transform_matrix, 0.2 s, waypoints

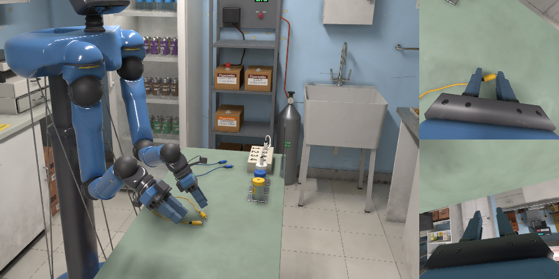R 460 -439 159, 81 -17 -57, 21 98 0, 34. L 476 -153 57, 55 -1 -84, 21 -96 15, 34. Base. Camera 751 -1561 815, -17 93 -34, 98 18 1
right matrix: -0.555 0.206 0.806 0.460 0.117 0.979 -0.169 -0.439 -0.824 0.001 -0.567 0.159; gripper: 0.034
left matrix: 0.808 0.214 0.548 0.476 0.264 -0.965 -0.012 -0.153 0.526 0.154 -0.836 0.057; gripper: 0.034
base: 0.000 0.000 0.000

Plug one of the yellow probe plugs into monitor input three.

right matrix: -0.554 0.210 0.806 0.459 0.120 0.978 -0.172 -0.438 -0.824 0.001 -0.567 0.160
left matrix: 0.919 0.087 0.384 0.466 0.088 -0.996 0.015 -0.210 0.384 0.020 -0.923 0.057
